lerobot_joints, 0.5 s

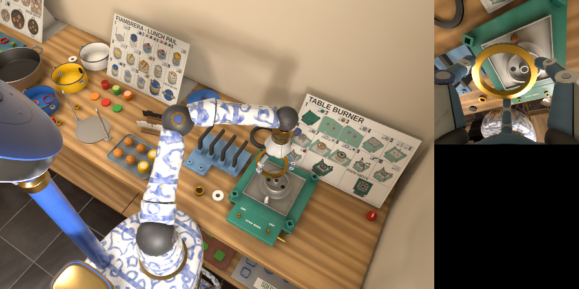R joints -28 57 -81 90 57 83 83, 529 -149 1016, 0 2 -100, -77 -63 -2, 111, tips 0 -66 147, 52 31 147, -54 32 147. Torso joints 551. Base. Camera -159 -340 2079, 49 31 -81, 54 -84 1
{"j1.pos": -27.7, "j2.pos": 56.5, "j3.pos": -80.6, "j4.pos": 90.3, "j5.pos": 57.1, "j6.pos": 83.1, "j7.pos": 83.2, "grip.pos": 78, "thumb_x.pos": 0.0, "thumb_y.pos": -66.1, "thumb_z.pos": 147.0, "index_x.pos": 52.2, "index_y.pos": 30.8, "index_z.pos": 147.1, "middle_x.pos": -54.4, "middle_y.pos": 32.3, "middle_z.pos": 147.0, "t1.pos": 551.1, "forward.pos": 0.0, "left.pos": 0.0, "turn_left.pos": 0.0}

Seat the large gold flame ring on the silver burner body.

{"j1.pos": -23.0, "j2.pos": 57.3, "j3.pos": -77.6, "j4.pos": 95.0, "j5.pos": 58.0, "j6.pos": 77.9, "j7.pos": 76.0, "grip.pos": 68, "thumb_x.pos": 0.0, "thumb_y.pos": -53.9, "thumb_z.pos": 147.8, "index_x.pos": 37.1, "index_y.pos": 22.0, "index_z.pos": 147.1, "middle_x.pos": -38.4, "middle_y.pos": 20.3, "middle_z.pos": 147.0, "t1.pos": 551.2, "forward.pos": 0.1, "left.pos": 0.3, "turn_left.pos": 0.0}
